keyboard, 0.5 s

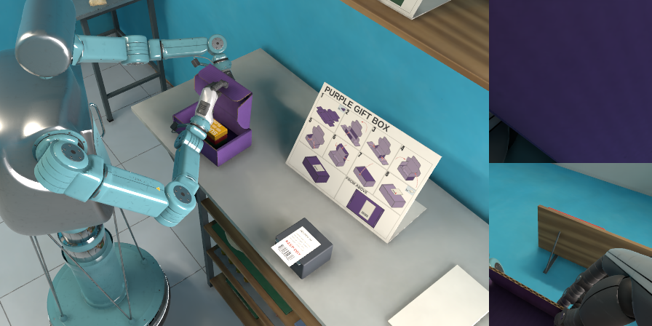R -86 1078 1301, 45 22 86, 18 -97 16, 1, tips 13 39 125, 20 54 126, 2 57 126. L -79 1235 1375, -16 96 -24, -67 7 74, 96, tips 17 8 123, 21 -105 124, 4 -107 125. Base. Camera 2091, -1 74 67, 100 1 0

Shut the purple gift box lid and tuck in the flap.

R> a8 r14 s6 k9 q1 j10 z24 thumb 1 -16 -1 index 0 16 -1 middle 1 14 0 L> d1 r6 s2 i5 j5 thumb -1 3 1
